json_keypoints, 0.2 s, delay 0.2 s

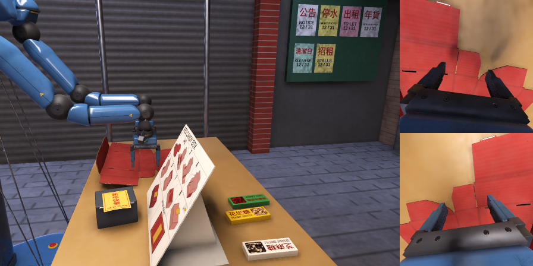R 604 -159 52, -3 0 -100, -100 0 3, 94. L 603 159 52, -4 0 -100, 100 0 -4, 94. Base. Camera 607 -1351 502, 19 95 -26, 98 -19 1
{"right": {"points": [607.6, -158.3, 171.5, 660.3, -158.8, 49.6, 546.8, -158.6, 53.4]}, "left": {"points": [607.5, 159.3, 171.8, 659.9, 158.9, 49.8, 546.3, 159.0, 53.9]}, "base": [0.0, 0.0, 0.000]}

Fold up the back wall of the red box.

{"right": {"points": [608.0, -158.6, 136.1, 660.8, -159.1, 14.3, 547.3, -158.9, 18.0]}, "left": {"points": [607.0, 160.1, 135.4, 659.4, 159.7, 13.4, 545.9, 159.8, 17.5]}, "base": [-0.2, 0.0, 0.000]}
